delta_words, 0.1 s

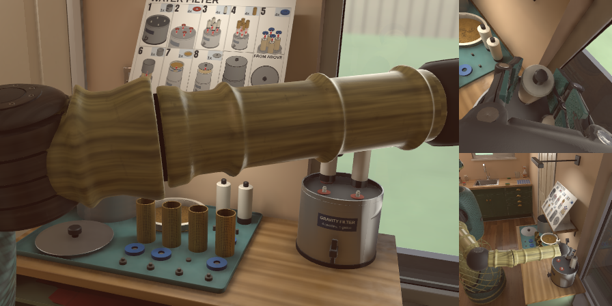R 282 356 1232, -31 67 68, 91 0 42, 52. Base. Camera 631, 1 30 96, 100 -3 0

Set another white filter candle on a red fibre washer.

R right 0 tipaway 0 open 4 B500500500
